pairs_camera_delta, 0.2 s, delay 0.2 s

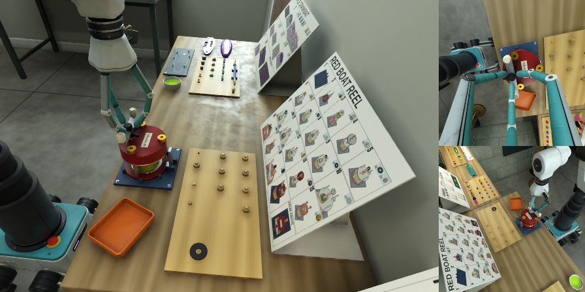R -211 -51 608, -7 73 68, 72 51 -48, 26, tips 0 -20 199, 17 9 199, -16 9 200. Base. Camera 530, 6 -73 -68

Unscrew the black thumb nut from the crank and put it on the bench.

position x=-1 y=+2 z=+2 rotation rx=-1.1 ry=+14.5 rz=+13.5 grip=+1 thumb thumb_x=+0 thumb_y=+0 thumb_z=+0 index index_x=+0 index_y=+0 index_z=+0 middle middle_x=+0 middle_y=-1 middle_z=+0 | base forward=+0 left=+0 turn_left=+0.0
